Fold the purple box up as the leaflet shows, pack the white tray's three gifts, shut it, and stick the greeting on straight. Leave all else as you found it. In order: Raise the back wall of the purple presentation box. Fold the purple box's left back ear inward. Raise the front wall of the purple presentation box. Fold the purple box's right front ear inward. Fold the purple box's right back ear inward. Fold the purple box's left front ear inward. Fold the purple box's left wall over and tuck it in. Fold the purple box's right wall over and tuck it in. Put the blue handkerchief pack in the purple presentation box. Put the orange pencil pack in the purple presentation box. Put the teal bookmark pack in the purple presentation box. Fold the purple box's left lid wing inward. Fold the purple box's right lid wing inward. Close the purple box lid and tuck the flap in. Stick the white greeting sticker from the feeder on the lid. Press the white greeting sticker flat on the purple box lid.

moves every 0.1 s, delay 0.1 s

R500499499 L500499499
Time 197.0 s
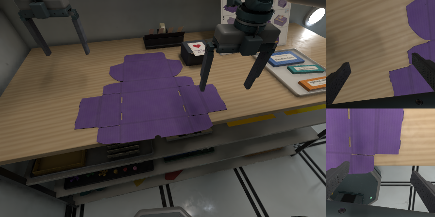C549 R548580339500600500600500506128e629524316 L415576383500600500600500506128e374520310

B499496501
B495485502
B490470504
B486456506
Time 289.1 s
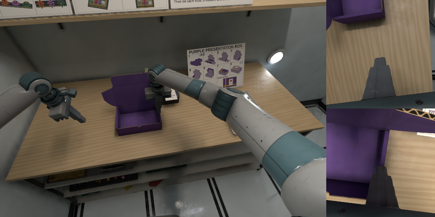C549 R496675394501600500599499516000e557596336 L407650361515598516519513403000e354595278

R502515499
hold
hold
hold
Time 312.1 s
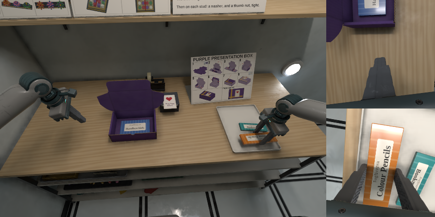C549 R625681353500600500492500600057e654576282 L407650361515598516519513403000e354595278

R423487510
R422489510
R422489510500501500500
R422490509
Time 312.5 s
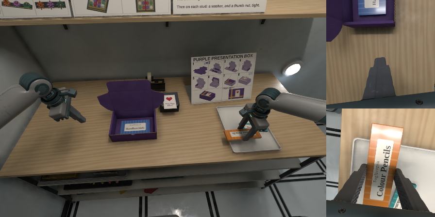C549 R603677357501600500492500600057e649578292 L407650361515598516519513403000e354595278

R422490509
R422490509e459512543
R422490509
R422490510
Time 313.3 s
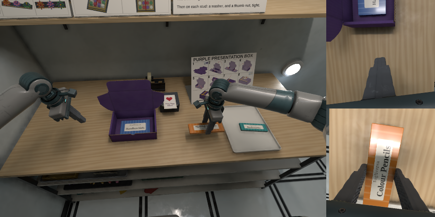C549 R552671364501600500493500600057e620588320 L407650361515598516519513403000e354595277

R422492509
R422493509e433505532
R423494509
R423494510
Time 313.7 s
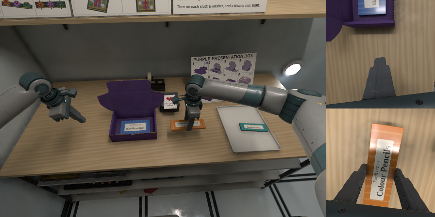C549 R528669368500600499493501600057e600590330 L407650361515598516519513403000e354595277

R423495510
R422496510
R423497509501501500500
R423498509
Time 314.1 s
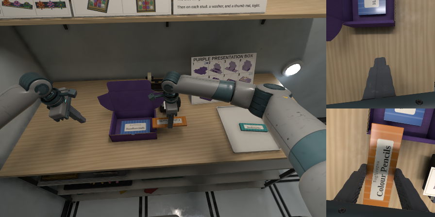C549 R508668371500600499493501600057e584591335 L407651361515598516519513403000e354595277

R424498509
R424498509e417495503
R424498509e415492498
R427500509
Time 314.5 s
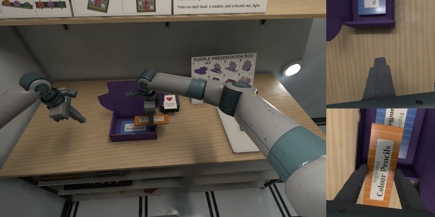C549 R484668375501600499494501600057e560591338 L407651361515598516519513403000e354595277

R442514507
R460530504
R480545502
R493551500
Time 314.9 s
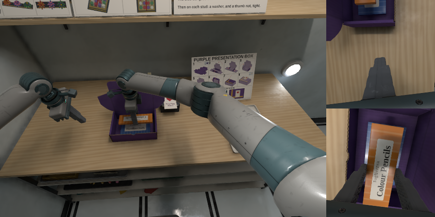C549 R464673378501600499494501600057e534592334 L408651361515598516519513403000e355595277

R500547500
R502538499
R502524499
hold
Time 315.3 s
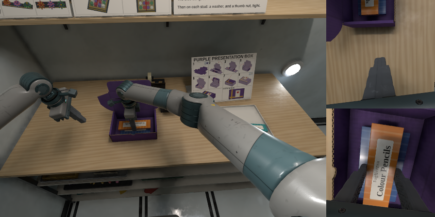C549 R462686378501600499494501600057e529597330 L408651361515598516519513403000e355595277

R502504499
hold
hold
hold
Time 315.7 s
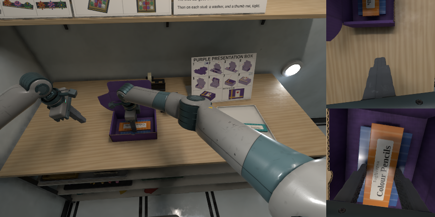C549 R462689378500600500494500600057e528598329 L408651361515598516519513403000e355595278

R502503499500500500513
hold
hold
hold
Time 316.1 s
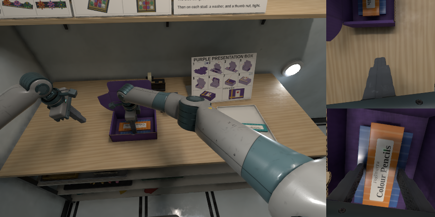C549 R462690378501600500494500600069e528598329 L408651361515598516519513403000e355595277

R502486498
R501464498
R507444499e523475520
R517434500
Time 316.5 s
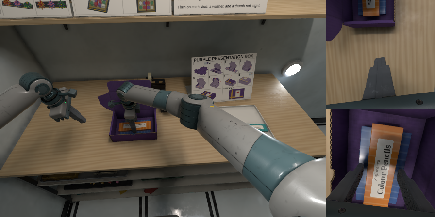C549 R462685378501600500494500600070e529597330 L408651361515598516519513403000e355595277

R537442500
R560461499
R579479499499501500500
R590491499e587499506
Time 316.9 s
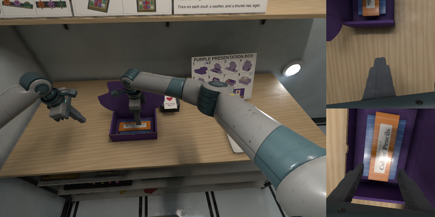C549 R473668378500600501494499600070e545590337 L408650361515598516519513403000e355595277

R595496499e588499500
R596498499499501500500e586497495
R596500499e583497490
R596500499499501500500
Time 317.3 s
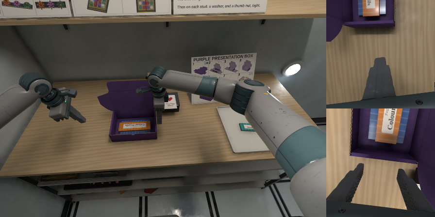C549 R504667378500600500495500600070e579589337 L407651361515598516519513403000e354595277

R596501499499502500500
R596502499
R595503499
R595503499500502499500
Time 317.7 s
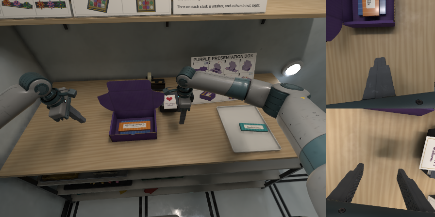C549 R529668378500600500497500600070e597588332 L407650361515598516519513403000e354595277

R595504499e562489470
R595505499500502499500
R595506499500502500500
R595506499500502500500
